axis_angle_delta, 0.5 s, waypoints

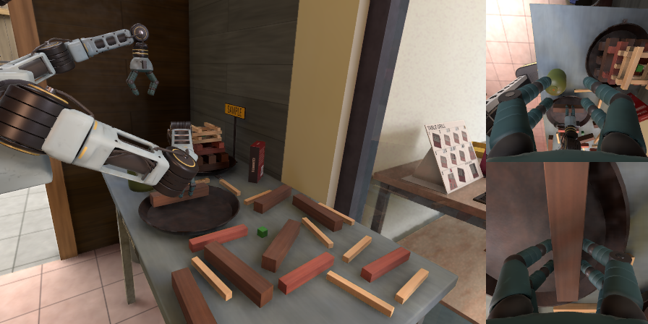R 505 -55 899, 0 0 -100, 28 96 0, 33, tips 19 -24 130, 19 25 131, -19 25 131, -19 -24 131. L 572 281 1219, 0 0 -100, 97 -26 0, 45, tips 19 31 131, 19 -30 131, -19 -30 131, -19 30 131. Base. Camera -44 -778 1321, 73 60 -32, 64 -76 5

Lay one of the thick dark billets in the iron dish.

right position: 0.0 -0.1 -1.4; gripper: 1.8; thumb: 0.0 2.1 -0.8; index: 0.0 -3.6 -1.8; middle: 0.0 -3.6 -1.8; ring: 0.0 3.5 -1.7
left position: 0.0 0.0 0.0; gripper: 4.4; thumb: 0.0 0.0 0.0; index: 0.0 -0.1 0.1; middle: 0.0 -0.1 0.1; ring: 0.0 0.0 0.0
base: 0.0 0.0 0.0
